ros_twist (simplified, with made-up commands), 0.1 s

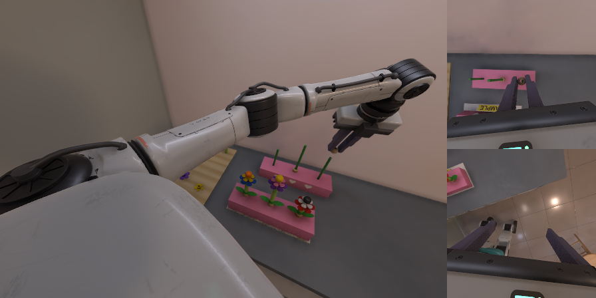R 366 -246 339, 0 0 -100, 0 -100 0, 128. L 683 148 214, 28 20 -94, 58 -81 0, 20. Base. Head 51 40. Camera 124 66 551, 48 60 -64, 78 -63 0

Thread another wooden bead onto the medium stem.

right_twist: {linear: {x: 0.000, y: 0.000, z: 0.000}, angular: {x: 0.00, y: 0.00, z: 0.00}}
right_gripper: {position: 0.128}
left_twist: {linear: {x: -0.006, y: -0.008, z: -0.061}, angular: {x: 0.00, y: 0.00, z: 0.00}}
left_gripper: {position: 0.000}
cmd_vel: {linear: {x: 0.000, y: 0.000}, angular: {z: 0.00}}
head: {pan: 0.00, tilt: 0.00}
